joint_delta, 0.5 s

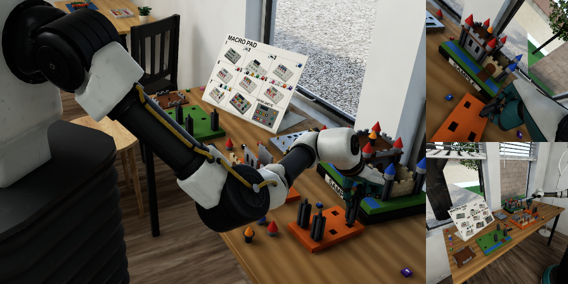R joints 8 44 76 22 -55 35, 460 -613 96, 0 0 -100, 79 -61 0, 7, tips 15 31 124, 16 61 125, 7 44 70, -10 40 62, -21 40 56. Torso joints 436. Base. Camera -420 -629 728, 79 36 -50, 42 -91 0

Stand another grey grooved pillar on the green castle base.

R565418605388332554493t502515495i502485495m500500495r500501496l500501497 B500500500
